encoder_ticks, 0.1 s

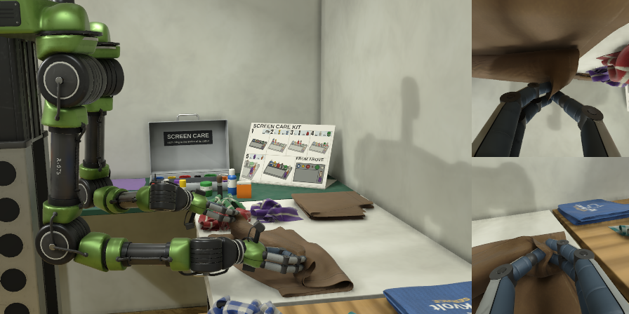R joints 14 -14 105 76 -46 19, 589 -262 857, 96 -17 -21, -18 -98 0, 0, tips 0 -14 143, 12 1 147, -12 1 145. L joints -48 -16 117 -74 -94 -25, 471 86 886, 93 0 -38, 0 100 0, 0, tips 0 7 145, 12 -6 145, -12 -3 147. Torso joints 568. Base. Camera 288 -1420 1326, 13 98 -17, 99 -13 -2
2212,1891,3240,2910,1525,2261,0,0,-14,143,12,1,147,-12,1,145,1496,1866,3383,1208,979,1760,0,0,7,145,12,-6,145,-12,-3,147,568,0,0,2048

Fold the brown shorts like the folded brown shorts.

2197,1919,3233,2900,1544,2273,0,0,15,127,12,-25,130,-12,-21,131,1551,1912,3394,1206,1021,1701,0,0,-24,124,12,16,133,-12,25,131,568,0,0,2048
